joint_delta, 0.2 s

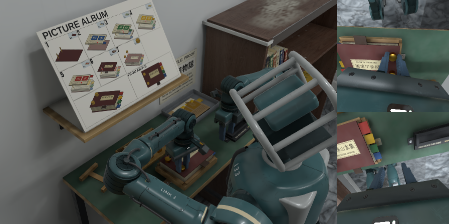R joints 98 70 -76 140 -71 102 -98, 277 -243 112, -1 0 -100, -17 -99 1, 46. L joints 106 10 -96 105 105 -83 73, 345 -37 77, 0 0 -100, 36 93 0, 21. Torso joints 255. Base. Camera -75 708 970, 43 -67 -61, -84 -54 0

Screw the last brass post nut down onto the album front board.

L481501516500485482227479 B500500500
